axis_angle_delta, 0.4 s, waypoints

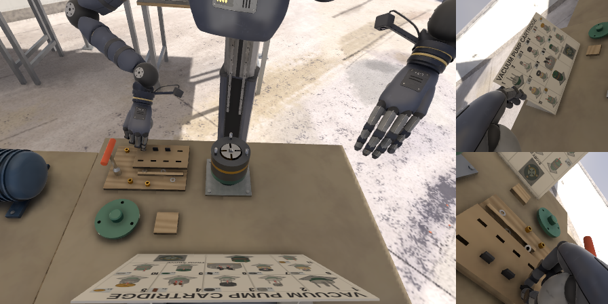R 383 -214 879, 11 -15 -98, 97 25 7, 0, tips 15 38 124, 16 54 126, 6 44 71, -10 40 63, -21 40 57. L 421 370 1150, 0 0 -100, -91 42 0, 96, tips 15 26 114, 21 -121 115, 4 -121 116, -12 -122 112, -28 -117 93. Base. Camera 864 145 1490, -65 -11 -75, -23 97 6

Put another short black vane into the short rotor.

right position: 0.0 0.0 5.0; rotation: -0.40 -0.91 0.10 0.1; thumb: 0.1 0.5 -0.1; index: 0.1 -0.6 -0.2; middle: 0.0 0.0 -0.3; ring: 0.0 0.1 -0.2; little: 0.0 0.1 -0.2
left position: 0.0 -0.1 0.0; thumb: 0.0 0.1 0.0; index: 0.0 0.0 0.0; middle: 0.0 0.0 0.0; ring: 0.0 0.0 0.0; little: 0.0 -0.1 -0.1
base: 0.0 0.0 0.0
